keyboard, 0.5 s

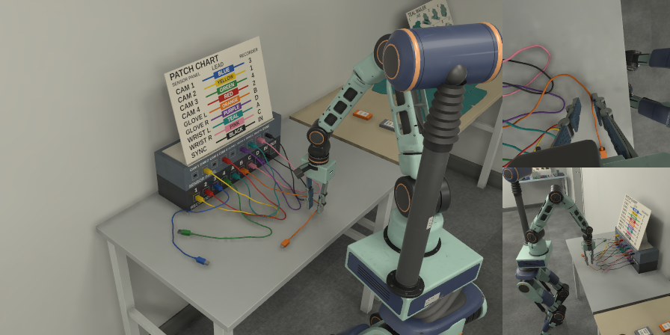R 214 1101 1391, 2 100 3, 79 0 -61, 28. Base. Camera 1149, 0 57 82, 100 0 0

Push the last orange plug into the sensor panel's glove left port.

> a8 r79 s8 i3 q18 l2
